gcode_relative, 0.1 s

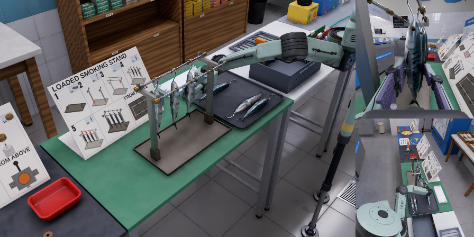R 687 501 164, 3 100 3, 100 -4 2, 39. Base. Camera 125 1550 947, 41 -68 -61, -87 -50 -2

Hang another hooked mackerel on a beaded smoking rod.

G91 G1 X0.0 Y0.0 Z0.0 A0.0 B0.0 C0.0 S34.1
